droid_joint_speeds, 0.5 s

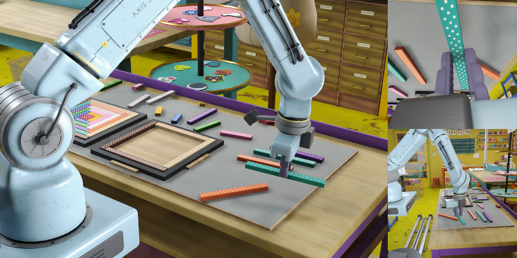R joints 20 46 -10 106 10 38 21, 509 -218 790, 0 7 -100, -97 -25 -2, 15. Torso joints 476. Base. Camera -446 -706 1352, 73 55 -41, 60 -80 -1

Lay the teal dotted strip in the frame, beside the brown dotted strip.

[-0.40, -0.12, 0.14, 0.29, -0.08, -0.28, -0.05, 1.00, 0.000, 0.000, 0.000, 0.000]
